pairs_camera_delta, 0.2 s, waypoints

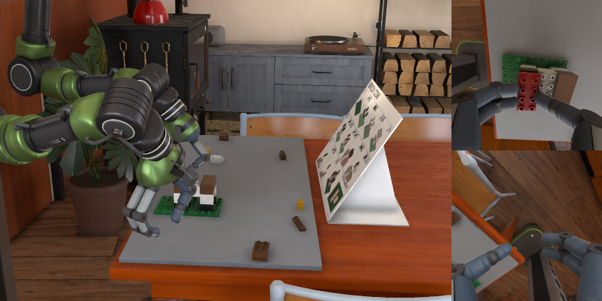R -107 133 982, 0 95 32, -64 25 -73, 42, tips 0 -30 130, 12 29 131, -12 29 131. L -107 57 1397, 0 95 32, 99 4 -10, 21, tips 0 19 129, 12 -19 130, -12 -19 130. Base. Camera 610, 0 -95 -33

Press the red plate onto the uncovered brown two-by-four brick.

R: grip=+1 thumb thumb_x=+0 thumb_y=+0 thumb_z=+0 index index_x=+0 index_y=+0 index_z=+0 middle middle_x=+0 middle_y=+0 middle_z=+0 | L: position x=+0 y=+0 z=+0 rotation rx=+0.0 ry=+0.0 rz=+0.0 grip=-15 thumb thumb_x=+0 thumb_y=-3 thumb_z=-1 index index_x=+0 index_y=+2 index_z=-1 middle middle_x=+0 middle_y=+2 middle_z=-1 | base forward=+0 left=+0 turn_left=+0.0
